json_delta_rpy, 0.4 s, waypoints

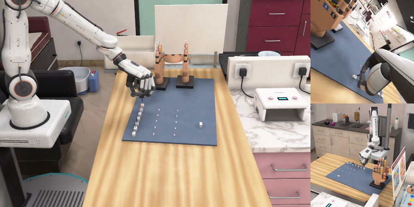R 542 140 56, 7 -24 -97, 99 -11 10, 0, tips 24 56 154, 27 74 156, 9 64 89, -14 61 79, -31 59 73. Base. Camera 724 -1218 823, -8 86 -50, 100 8 -2

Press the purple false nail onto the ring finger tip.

{"arm": {"position": {"x": 1.4, "y": 0.2, "z": -0.4}, "rotation": {"roll": 0.1, "pitch": 0.2, "yaw": -0.1}, "thumb": {"thumb_x": 4.2, "thumb_y": 23.7, "thumb_z": -14.2}, "index": {"index_x": 5.0, "index_y": -21.1, "index_z": -14.1}, "middle": {"middle_x": 0.4, "middle_y": -0.6, "middle_z": 0.4}, "ring": {"ring_x": -0.2, "ring_y": 0.4, "ring_z": -0.5}, "little": {"little_x": 1.1, "little_y": -1.0, "little_z": 0.6}}, "base": {"forward": -0.3, "left": 0.1, "turn_left": 0.0}}
